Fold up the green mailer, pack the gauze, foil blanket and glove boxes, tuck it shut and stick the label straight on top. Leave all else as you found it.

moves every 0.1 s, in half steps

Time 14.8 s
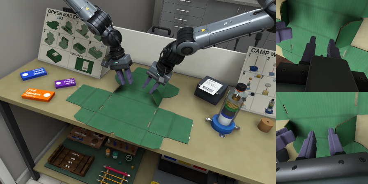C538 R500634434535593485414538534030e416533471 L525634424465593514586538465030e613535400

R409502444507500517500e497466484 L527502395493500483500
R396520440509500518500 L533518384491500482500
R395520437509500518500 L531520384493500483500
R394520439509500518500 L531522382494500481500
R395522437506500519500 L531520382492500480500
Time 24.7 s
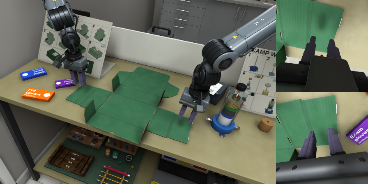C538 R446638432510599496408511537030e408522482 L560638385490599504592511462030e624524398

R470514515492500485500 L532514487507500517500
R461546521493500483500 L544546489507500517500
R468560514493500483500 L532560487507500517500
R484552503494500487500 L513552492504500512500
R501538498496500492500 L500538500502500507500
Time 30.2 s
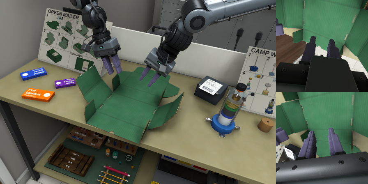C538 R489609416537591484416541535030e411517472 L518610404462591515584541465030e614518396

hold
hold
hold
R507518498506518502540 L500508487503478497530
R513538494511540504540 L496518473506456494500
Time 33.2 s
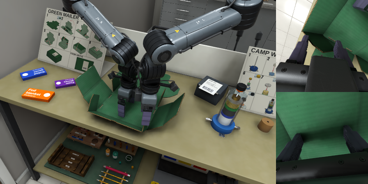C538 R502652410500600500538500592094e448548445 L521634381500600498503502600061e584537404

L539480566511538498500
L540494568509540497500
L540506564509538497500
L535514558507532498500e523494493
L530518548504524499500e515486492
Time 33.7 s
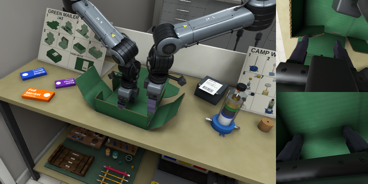C538 R502652410500600500538500592094e448548445 L529634396501600503534497594061e595536401

L518516527503514499500
L511516518
L504514512
L505512510
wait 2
R503500499498500499462 L504512508
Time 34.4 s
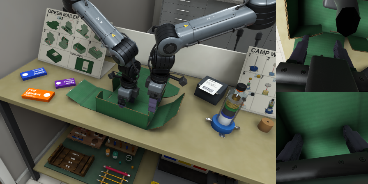C538 R502652410499600500538500592094e448548445 L530634398501600502538498593060e596535400

R503480499 L503512505
R501444496e484468490
R496414494e479452487
R491406482e482446485
R488416473e488436479
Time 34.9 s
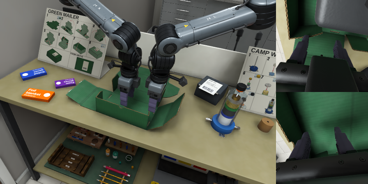C538 R502636408500600499538501592056e444539442 L530634398501600503538497593060e596535400

R481442456e499444477
R476474446
R482510460
R491538478
R497568497
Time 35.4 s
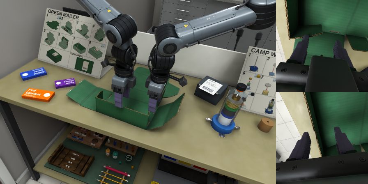C538 R497632397500600500538500592056e445533439 L530634398501600503538497593060e596535400

R501586504500500500500
R502584511
R503570509
R502550507
R502532507 L503510505
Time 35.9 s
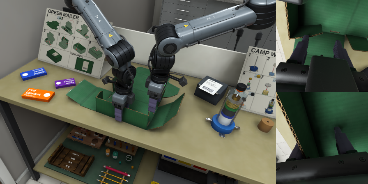C538 R498652398500600500538500592056e451544440 L530634398501600503538497593060e596535400

R501518504 L503498505
R500516506 L504486512
L517476544500512500500
R500516506 L529474577495524503500e525476489
L537484603489536502500e516470489
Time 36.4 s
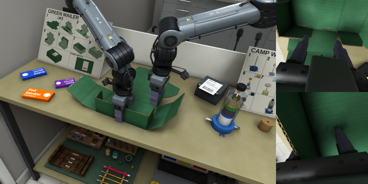C538 R498653398501600501538499592057e452544440 L533630407501600501546499589060e599532399

L540500613486544504500e508490496
L538524608486544504500e498518506
L529546588489538502500e494540513
R500520506 L515568549495522503500e502556520
R500526506 L504576512
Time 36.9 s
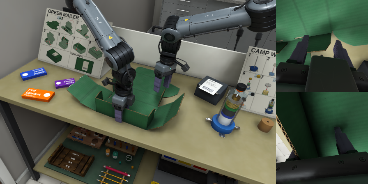C538 R498653398501600501538499592057e452544440 L541639430496599490573510568060e600538401

L501550498500500500500
hold
hold
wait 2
L503500503
L505500504
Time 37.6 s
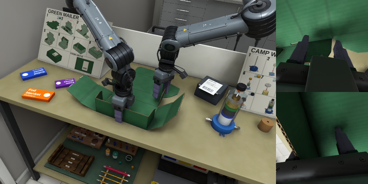C538 R498653398501600502538498592057e452544440 L541645430496599490573510567060e600541402

hold
hold
hold
R500526506495500503495 L500504494
L494502485
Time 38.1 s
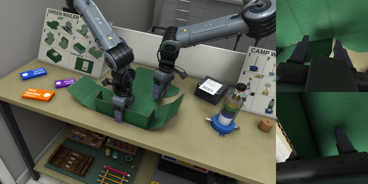C538 R498653398501600503538497592057e452544440 L541645429496599490573510568060e600541402

L493488483500502500500
L493470483
L492462474
R501524504492500504506 L488460466498498499500
L486460455497492501500
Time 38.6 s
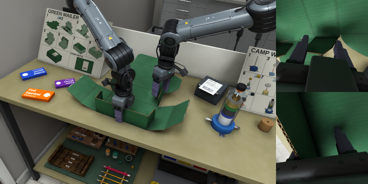C538 R498653398501600503538497592056e453544440 L538637423496600491573509568061e600537400

L481464443497486501500
L480472434499474504500
L480482428498462506500
L482496428501460504500e499492497
L482508435501464503500
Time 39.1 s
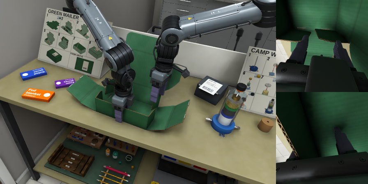C538 R498653398501600503538497592055e452544440 L533632406497600492550509586060e601532399

L484516442502470501500
L486518453504478501500
L493518472504488499500
L496516486505496497500
L498518493505498497500
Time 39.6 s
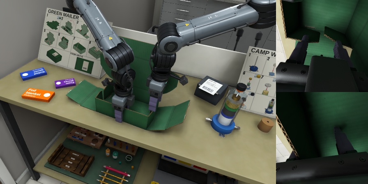C538 R498653398501600503538497592055e453544440 L531634398500600499539501592058e598533399

L499520497503498499500
L502522501
hold
hold
R499486504492500504510 L503520499502500501506
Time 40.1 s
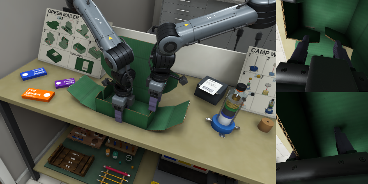C538 R498653398501600503538497592055e452544440 L531634398500600499538501592058e597534400

R497446501 L502518501
R499402502495498503503
R494380498496498501500
R478384503497490497500e446434509
R456404517497476495500e434422520 L504520499501500498500
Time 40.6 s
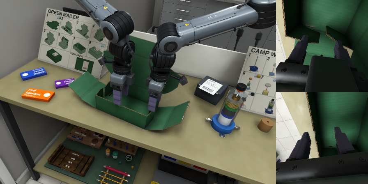C538 R495626399502600499533500594056e442532441 L530634398499600499538501592063e597534400

R429444535496458492500e414436549
R407484551494444487500e400470584
R394504559494438485500e401488606
R392504558492436485500e415484608
R394504557492436485500
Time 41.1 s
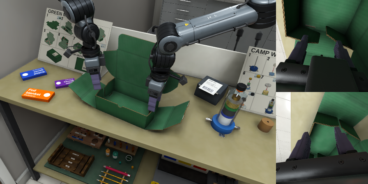C538 R468622412515599497479506598056e417522463 L530634398499600499539501592063e597534400

R394506557492436485500
R394512557492434485500
R397520556492434485500
R399530557492434485500
R401540555492434485500
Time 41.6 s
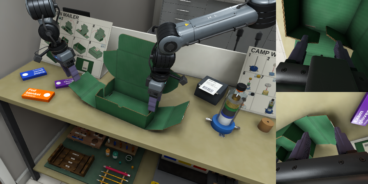C538 R439627428529595505428519567056e407519484 L530634398499600499538501592063e597534399

R406552553492436485500e500506500
R419562547492442487500e506512481
R458574524493462489500
R501580504494484492500
R532554494496496494500
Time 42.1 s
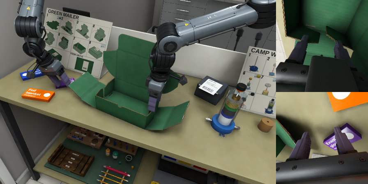C538 R428646435537592511412531537056e410525480 L530634398499600499539501592063e597534400

R540516494497498495500
R542488501494500487500
R544476508492500480500
R546472513491500476500
R547470510489500475500
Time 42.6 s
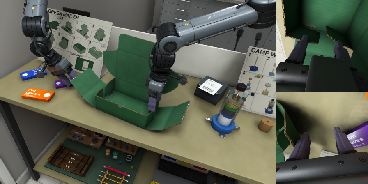C538 R440642436552586505418547534056e408526484 L530634398499600499539501592063e597534400

R548474508491500482500
R546478501496500488500
R530488499498500493500
hold
L504520501
hold
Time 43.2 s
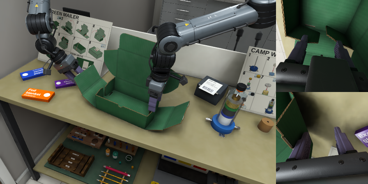C538 R448638437558581502422555532056e407525489 L531634398500600499539501592064e597533400

hold
hold
R499500502
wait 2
R499502502
R511496499500504500500 L501520503
R532488494500508500500
R546480488500506500500 L499520504
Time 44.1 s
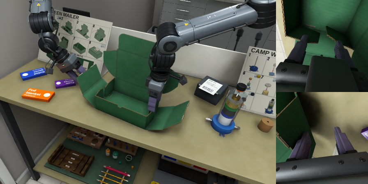C538 R452636436558581500424555535056e407525490 L530634398499600499539501592066e597533400

R551474486500504500500 L499520504
R542478489 L500522506
R520490498
R504498501
hold
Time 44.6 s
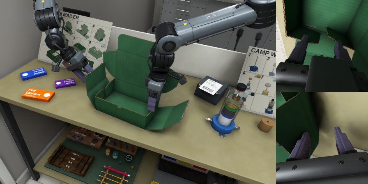C538 R459632434558581499424555535056e407524490 L530634398500600499538501592063e596534400

hold
R527486490
R556472479 L502522507503500499497
R570472473503500503500e508496465
R570482473504500508500
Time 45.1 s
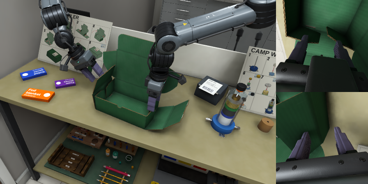C538 R471627429557582500423553536056e407524486 L530634398500600499538501593063e596534400

R569504471504500508500
R564528473507500511500
R549548481515498530500
R529558489522498548500
R502562501526500555500
